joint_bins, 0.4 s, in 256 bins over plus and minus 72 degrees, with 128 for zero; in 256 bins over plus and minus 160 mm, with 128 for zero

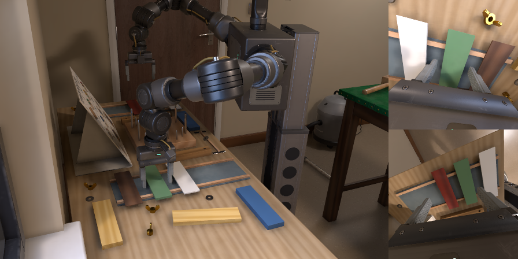R joints 123 35 -128 105 -66 21 56, 522 -303 148, 0 0 -100, -98 -17 0, 110. L joints 111 59 -128 114 -68 2 68, 438 428 31, 0 0 -100, 96 29 0, 74. Torso joints 718. Base. Camera 412 1408 661, -8 -90 -42, -100 8 2

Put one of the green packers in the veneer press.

128 128 128 128 128 128 128 255 127 128 128 128 129 128 128 172 128 128 128 128
